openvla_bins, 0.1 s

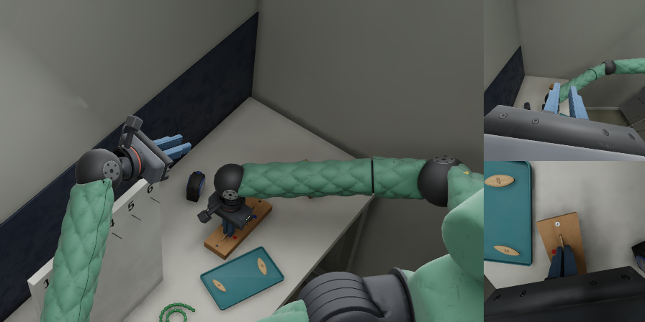R -34 183 2121, -4 64 77, -79 -49 36, 3. L -126 -34 1656, 68 -26 68, 67 59 -45, 18. Camera 1786, 5 -64 -77

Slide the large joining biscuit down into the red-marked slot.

128 128 128 128 128 128 46 128 128 128 128 128 128 42
